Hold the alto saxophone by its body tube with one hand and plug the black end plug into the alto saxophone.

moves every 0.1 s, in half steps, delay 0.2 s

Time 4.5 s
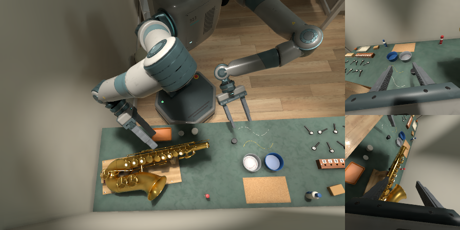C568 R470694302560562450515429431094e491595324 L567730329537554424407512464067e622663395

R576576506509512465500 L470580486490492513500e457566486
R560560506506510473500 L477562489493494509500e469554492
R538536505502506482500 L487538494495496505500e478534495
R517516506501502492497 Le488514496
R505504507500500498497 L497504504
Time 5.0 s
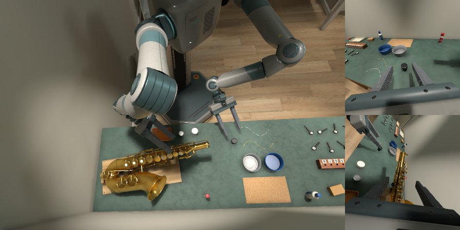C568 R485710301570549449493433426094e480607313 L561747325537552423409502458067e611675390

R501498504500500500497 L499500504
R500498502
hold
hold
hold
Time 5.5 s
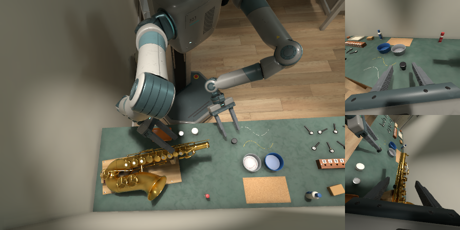C568 R487713302572547448489434426091e478611312 L560749325537552423410500457067e610677389

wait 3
R501496504 L501496504
R501496506
hold
hold
L499498504
hold
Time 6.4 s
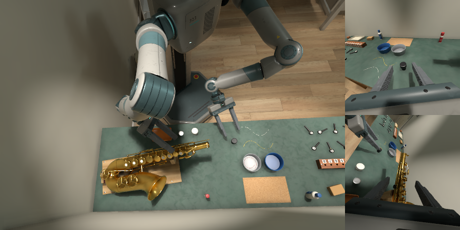C568 R487712302572547448489434426091e478610312 L560749325537552423410501457067e610676389

hold
R517510490500500500495 L508508487498500500493e498502500
R535522479500500500488 L514520472498500500484e496498497
R553536465 L522532457e493496495
R558540459500500500497 L523538451500500502497e489492492
R551536465 L520532458e491496495
R536524477 L514522470e494500497
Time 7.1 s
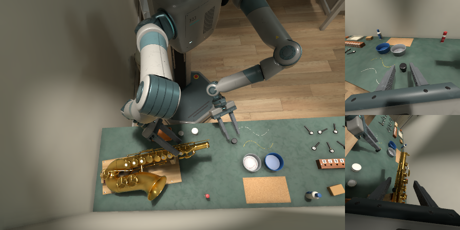C568 R493717298572547448489434426076e482612311 L562753320537551423410500457048e609676389

R520512489 Le494500497
hold
hold
R502498502500500500462 L502498502500500500460
L502498502500500500460
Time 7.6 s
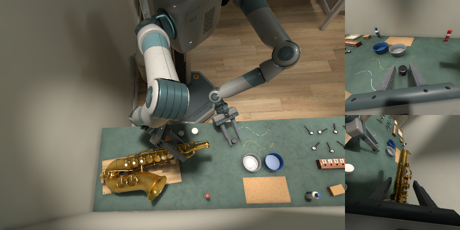C568 R499721293572547448489434426076e488615311 L565757314537551423410500457048e607676388

L502498502500500500463
hold
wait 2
L498476502499500510500
L496452501499498520500
L494428501499496534500
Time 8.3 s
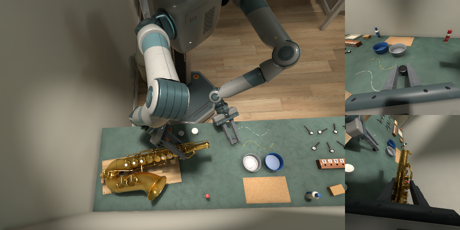C568 R499721293572547448489434425049e488615311 L565757314537551423410500457028e608676388

L490416499499494540500e557454526
L484416496498492546500e555460528
L477420491498492546500e543470524
L470430486498492546500e539482524
L466434483498494546500e530492520
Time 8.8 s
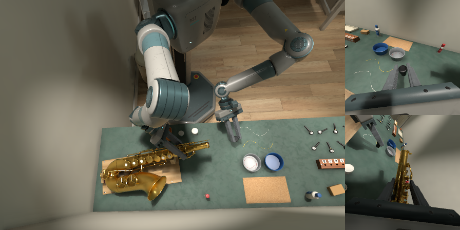C568 R499721293572547448489434425049e488615311 L564745314529557423413482454028e617668392

L462438481496494546500e530496520
L460438480495494548500
L460440480497494548500
L460440480497494548500
L462438481498492546500
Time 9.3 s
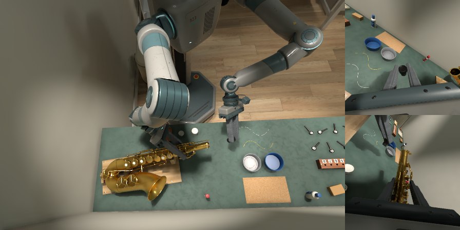C568 R499721293572547448489434425049e488615311 L556730310510564424429451450028e624666396

L460438480498492546500e511512510
L458438480498494546500e505516507
L458442482498494546500e505518507
L452448483498494546500e499528504
L448456485496494544500e490536499
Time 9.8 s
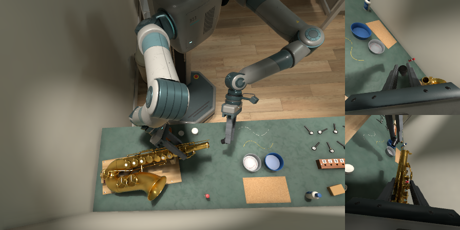C568 R499721293572547448489434425049e488615311 L548719306494564423450432447028e626668399

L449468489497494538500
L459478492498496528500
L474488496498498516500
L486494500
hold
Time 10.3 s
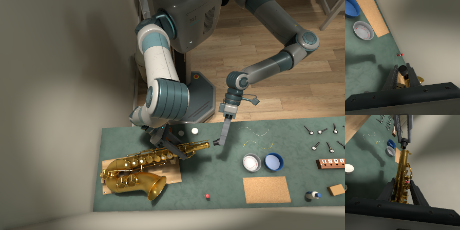C568 R499721293572547448489434425049e488615311 L537709302478558422478419446028e625675398

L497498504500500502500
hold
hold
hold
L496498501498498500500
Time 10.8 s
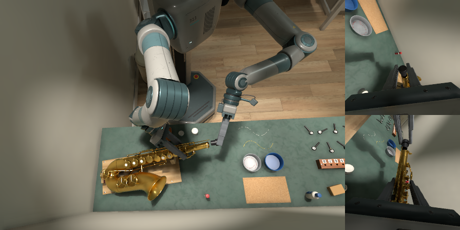C568 R499721293572547448489434425049e488615311 L535709301476557421481418447028e624676398

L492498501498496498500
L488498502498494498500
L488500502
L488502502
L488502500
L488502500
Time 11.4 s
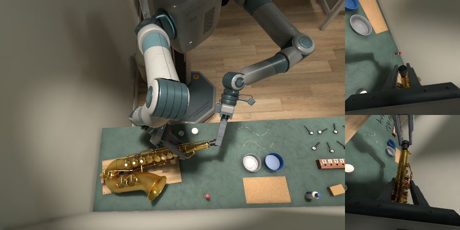C568 R499721293572547448489434425049e488615311 L534709301478556420481417447028e622677397

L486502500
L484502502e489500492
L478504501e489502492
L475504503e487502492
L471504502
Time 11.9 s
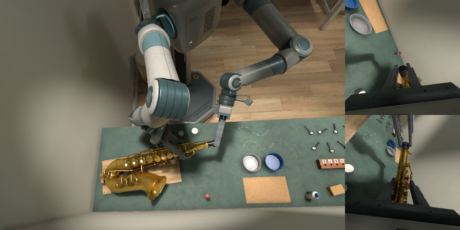C568 R499721293572547448489434425049e487615311 L532710301480556420481418447029e620678396

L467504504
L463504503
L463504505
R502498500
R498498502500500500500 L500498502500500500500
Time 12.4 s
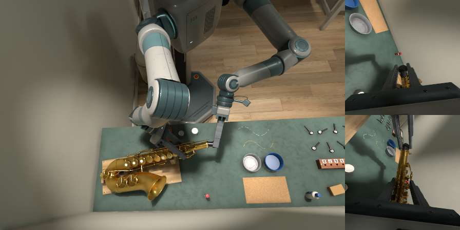C568 R499721293572547448489434425049e487616311 L531711300482556420482418446029e617678394

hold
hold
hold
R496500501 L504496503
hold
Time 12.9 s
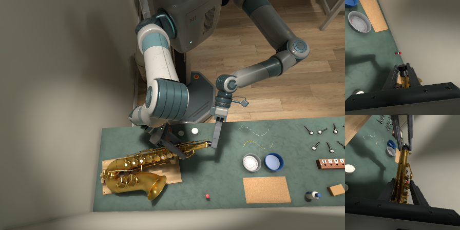C568 R499721294572547449489435425049e487615311 L530711299481557420481418446029e617679394

L501496504
L509494505499494496500
L515492506495486489500
L517490508494476483500
L515490508493470479500e454488469
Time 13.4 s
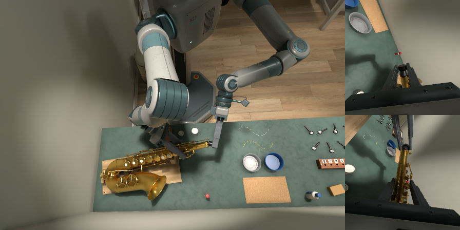C568 R499721294572547449489435425049e487616311 L531711300483557419482418446029e617679394

L509492509491466477500e442486464
L507492509491464477500
L503492508489464476500
L501492508491464477500
L499494508491466477500
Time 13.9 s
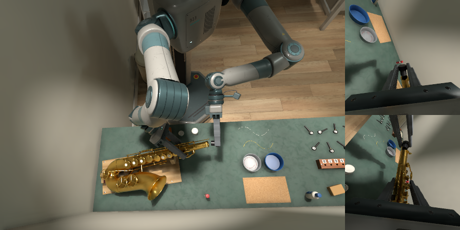C568 R499721294572547449489435425049e487616311 L534710301504554416481418447029e608677388

R498498502 L497494508493472481500
L497496506496482487500
L497496504497490494500
L499498504
hold
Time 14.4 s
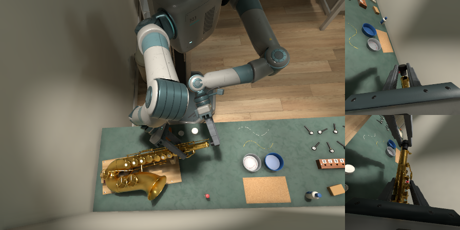C568 R499721294572547449489435425049e487615311 L533709302533545417480417447029e592676382

hold
R496498501
hold
L500498502
L495498503500502500500
L492498503
L487498504500504502500
L487500504
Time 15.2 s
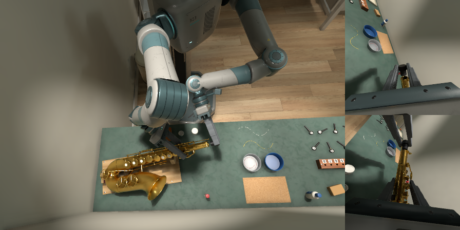C568 R499721294572547449489435425049e487615311 L533709302535544417480417447029e591676381

L489500505
L494500503500500500500
L496500501
L496500501
hold
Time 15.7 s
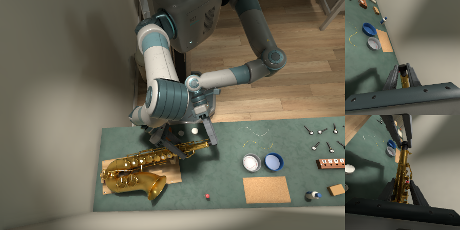C568 R499721294572547449489435425049e487615311 L531709302533545417480417448029e590677381

L495498503
L495498503
hold
L494500503
L492500503
